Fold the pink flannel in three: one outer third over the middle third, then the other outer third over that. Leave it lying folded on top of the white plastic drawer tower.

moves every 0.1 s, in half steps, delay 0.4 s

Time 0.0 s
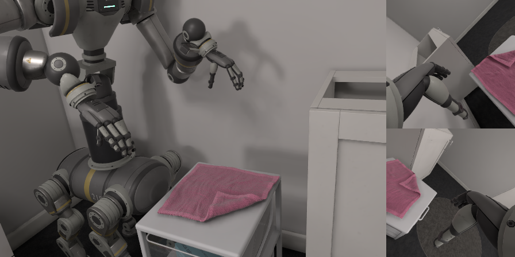C522 R448571407500600500585500447081t513490603i518589604m503590605r489590602l476588586e352504416 L518566490500600500415500553081t513510603i518411604m503411605r489410602l476412586e479566566

hold
R508504503t500503501i500497501m500496500r500496500l500497501 L496504498t500497501i500503501m500504500r500504500l500503501
R525510512500502500500t500507501i500493501m500493500r500493500l500495503 L490510497t500493501i500507501m500507500r500507500l500505503
R546518522500506500500t500510501i500490501m500490500r500490500l500493504 L482520496t500490501i500510501m500510500r500510500l500507504
R565526531500508500500t500511500i500490500m500489500r500490500l500494503 L475528492t500489500i500510500m500511500r500510500l500506503
R577532536500510500500t500511500i500490500m500489500r500489500l501493503 L469534491t500489500i500510500m500511500r500511500l501507503
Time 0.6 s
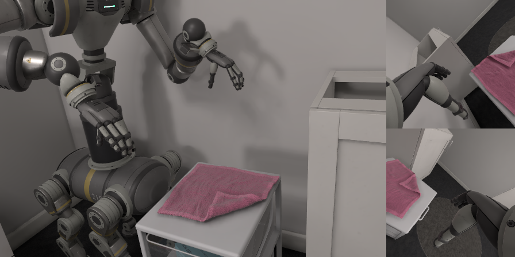C522 R449571407500600500585500447081t513490603i518589604m503589605r489590602l476588586e352504416 L518566490500600500415500553081t513510603i518411604m503411605r489410602l476412586e479566566

R582534539500512500500t500511500i500490500m500489500r500489500l501493502 L467538491500498498500t500489500i500510500m500511500r500511500l501507502
R584536539500514500500t500511500i500489500m500489500r500489500l500491502 L467540491t500489500i500511500m500511500r500511500l500509502e479508516
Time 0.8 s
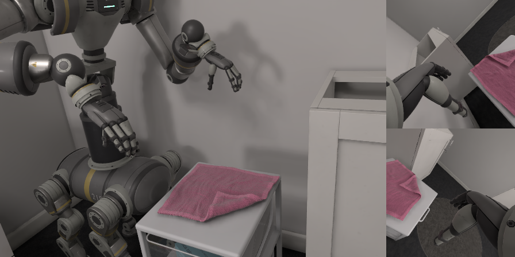C522 R452572409500600500584500446077t513495605i518583606m503584605r490584602l476584588e353512417 L516568490500600500415500553077t513505605i518417606m503416605r490415602l476416588e478566566

R584538541500518500500t500505500i500494500m500495500r500495500 L467540491t500489500i500511500m500511500r500511500l500510501e494502523
R582540539498520500500t500504500i500496500m500495500r500495500l500495500 L467544493498498500500t500496500i500502500m500501500r500506500l500508500e494502523
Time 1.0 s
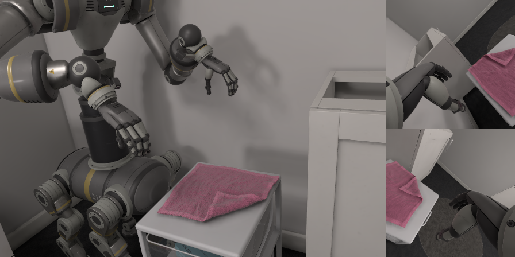C522 R460576412500600500582500443063t513501605i518577605m503577605r490578602l476580590e359525420 L513571489500600500415500553063t513498605i518423605m503423605r490422602l476420590e475567567

R580542539498522500500t500503500i500497500m500497500l500496500 L467546491498498498500t501482497i500508499m500504499r500505500l500508500
R577546538500524498500t500499500i500499500m500499500l500496500 L467550491t500501500i500503500m500503500r500502500l500499500
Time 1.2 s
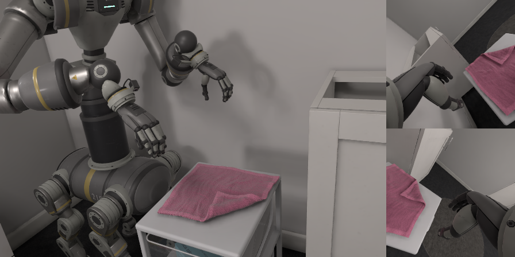C522 R469580417500600500580500439050t513508605i518570606m503571605r490571602l477575591e368538423 L510575488501600500415501552050t513492605i518430606m503430605r490429602l477425591e472569568

R577550536500528498500t501510498i500493499m500497499 L469552491500498498500t500499500i500504500m500505500r500503500l500501500
R571554536500530500500t500501500i500499500m500499500l500500499 L471556492498498498500t500494499i500505499m500502500l500502500
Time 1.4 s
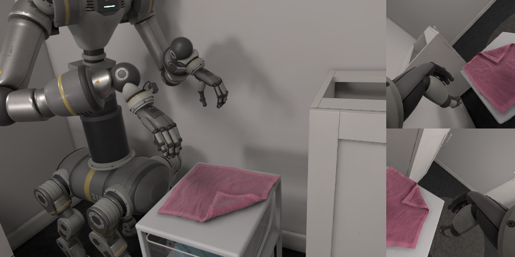C522 R478584421500600501575501434042t513512605i518566606m503567605r490567602l477570592e379547428 L506580487501600500415501552037t513486605i518436606m503436605r490436602l477432592e471569570

R567556534500532500500t500505500i500497500m500498500l500499500 L473560492498498498500t502477493i500512497m500504498r500501500
R556558527500532500500t499497500i500502500m500500501 L475564494498498498500t500498500i500502500m500501500l500500499
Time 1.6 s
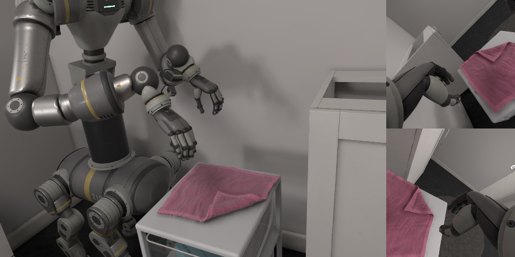C522 R487588425500600500569500428038t513514605i518564606m503564605r490565602l477568592e389553433 L502585486502600499414502551028t513478604i518439605m503436605r490438602l477436592e469570572

R546562522500530500500t500499500l500499500e564508549 L481564494498498498500t499509502i500495501l500501500
R531556515498526500500t500498500i500502500e549502536 L488560497500498498500l500501500
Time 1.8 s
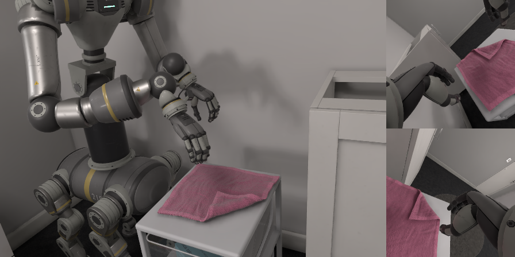C522 R495594429500600500561500420033t513517604i518561605m503563605r490564602l477566592e399558439 L499591485502600499414503551029t513481604i518440605m503439605r490439602l477435592e466571572

R517546507498520500500 L492550499
R506530503500510498500 L496532500
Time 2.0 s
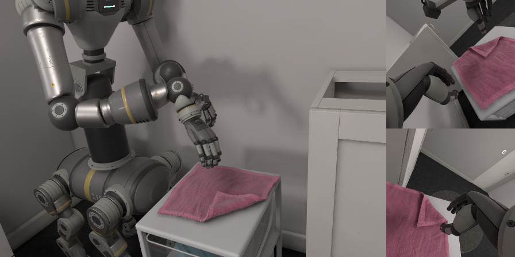C522 R502600433500600500550501414032t513517604i518561605m503563605r490564602l477566592e408561446 L496598484503600498413504550011t514468601i518448604m504441604r490440602l477437592e462571574

L500512500
hold
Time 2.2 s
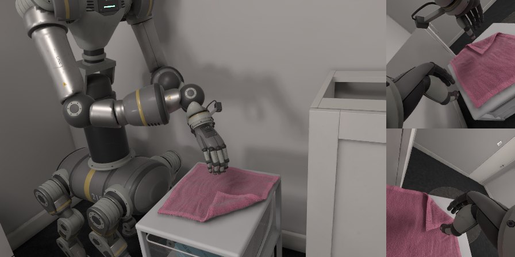C522 R507607435500600500541501409034t513516604i518562605m503563606r490564602l477565592e416562452 L495605484504600498413504549022t513476604i518443605m503441605r490440602l477437592e460572574

hold
hold
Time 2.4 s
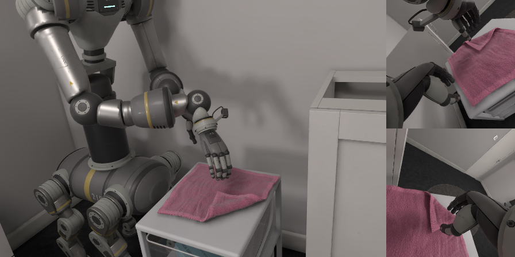C522 R508612435500600500535500406035t513516604i518563605m503563606r490564602l477565592e420562455 L494610484504600498413504549027t512480605i518441605m503440605r490440602l477438592e458572575

R500510500500500502500e502516520 L498508500e480510498
R498530502e502546548 L496526500500500502500e441528487
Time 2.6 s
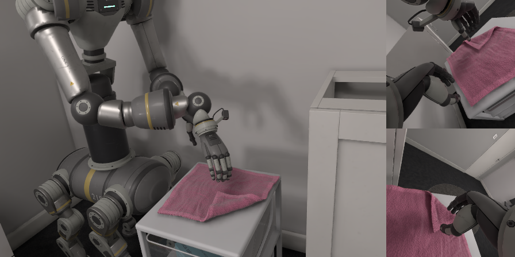C522 R508612436500600500534500406035t513516604i518563605m503563606r490564602l477565592e420562456 L494610484504600498413505549028t512481605i518440605m503440605r490440602l477438592e458572575

R496548504502500502500e501570564 L494544502e414542475
R498544500e504574566 L500542500e413542469
R502526496e510560565 L504528498e421530465
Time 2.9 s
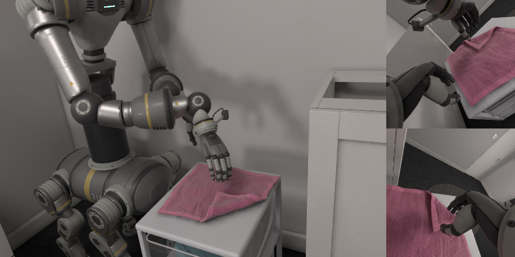C522 R508612435500600500534500406035t513516604i518563605m503563606r490564602l477565592e420562456 L494610484504600498413505549028t512481605i518440605m503440605r490440602l477438592e458572575

R506502496498500498500e513532563 L506506498498500496500e429510464
R504490498498500496500e512508543 L504494500e454496476
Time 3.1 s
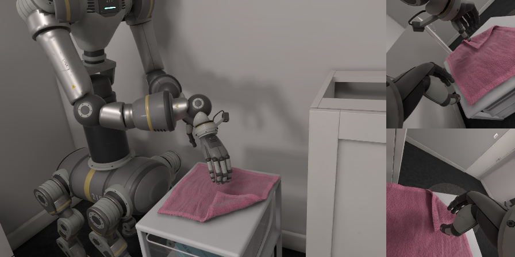C522 R508615436499600500534501406035t513516604i518563605m503563606r490564602l477565592e420567461 L493613484503600498413504549028t512481605i518440605m503440605r490440602l477438592e452575573

R500494500498502498500e504498518 L500496500
Re500500504
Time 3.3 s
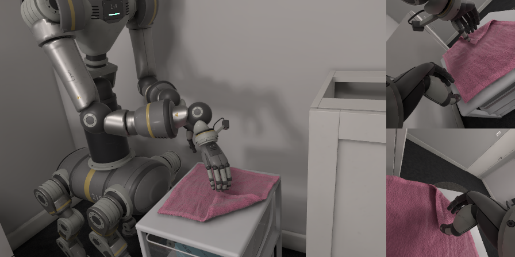C522 R508621436499600502534502406035t513516604i518563605m503563606r490564602l477565592e420575468 L493618484502600498413503549028t512481605i518440605m503440605r490440602l477438592e442580570

hold
hold
